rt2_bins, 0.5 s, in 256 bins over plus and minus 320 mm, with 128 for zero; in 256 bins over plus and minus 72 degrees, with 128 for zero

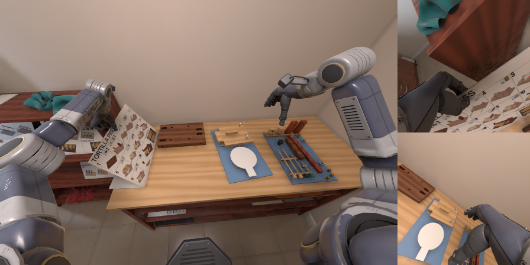R 505 -338 415, 0 0 -100, 100 0 0, 96, tips 15 -12 123, 21 106 124, 4 106 125, -13 107 122, -28 104 102. L 647 390 249, -1 -27 -96, -6 -96 27, 0, tips 16 -40 124, 25 -53 126, 6 -53 126, -10 -43 56, -22 -42 51. Base. Camera 116 -8 732, 69 -6 -72, -9 -100 0

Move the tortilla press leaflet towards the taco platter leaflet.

0 128 128 128 128 128 128 0 128 128 128 128 128 128 128 128 128 128 128 128 128 128 128 128 128 128 128 128 128 200 127 138 129 130 120 128 128 120 129 128 129 130 128 129 129 128 128 128
